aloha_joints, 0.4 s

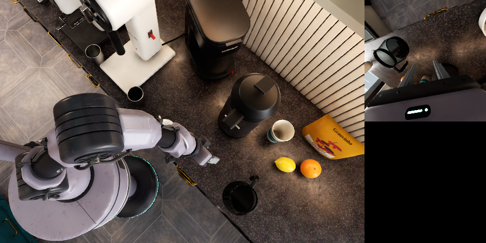R joints 29 33 128 56 -13 -77, 419 -265 160, 30 -35 -89, 11 94 -33, 51. Torso joints 379. Camera 262 -277 1083, 18 18 -97, 71 -70 0
[0.512, 0.575, 2.233, 0.971, -0.227, -1.336, 0.46, 0.379]

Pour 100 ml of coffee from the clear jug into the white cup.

[0.404, 0.708, 2.183, 1.269, -0.568, -1.759, 0.38, 0.379]
